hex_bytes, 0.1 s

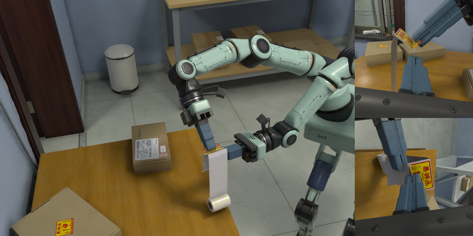R 54 661 754, 31 68 -66, 29 -73 -62, 0. L 86 703 756, -91 -3 -41, -41 16 90, 0. Camera 875, -3 60 80, 100 6 0

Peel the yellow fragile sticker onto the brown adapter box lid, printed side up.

800800800800800800FFF800800800800800800FFF
